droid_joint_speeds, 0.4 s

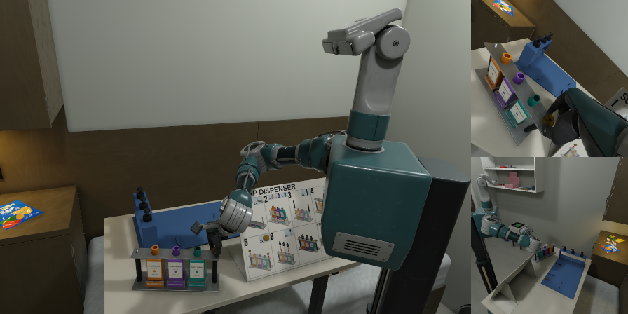R joints 69 31 -101 125 39 -116 141, 405 -84 134, 2 -4 -100, 67 -74 5, 9, tips 13 31 124, 15 65 125, 6 45 63, -10 43 56, -22 42 51. Torso joints 804. Base. Camera 137 634 741, 27 -90 -36, -95 -30 5

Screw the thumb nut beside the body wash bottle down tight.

[0.19, -0.09, -0.15, -0.09, 0.33, 0.04, 0.40, 1.00, 0.002, 0.000, -0.001, 0.000, 0.000, 0.000, 0.000, 0.000, 0.000, 0.000, 0.000, 0.000, 0.000, 0.000, 0.000, -0.002, 0.000, 0.000, 0.000]
